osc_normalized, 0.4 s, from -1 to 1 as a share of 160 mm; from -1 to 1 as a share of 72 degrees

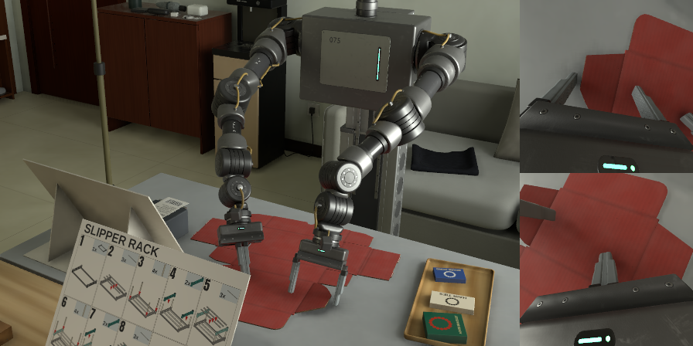R 746 -32 778, 47 41 -78, 66 -75 0, 0. L 761 163 781, 43 -2 -90, 10 -99 7, 100. Base. Camera 2063 702 1684, -82 -43 -39, -47 88 1

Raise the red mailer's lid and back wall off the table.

[0.000, 0.000, 0.000, 0.000, 0.000, 0.000, 0.99, 0.003, -0.052, -0.010, 0.004, 0.000, 0.001, -0.81, 0.000, 0.000, 0.000]
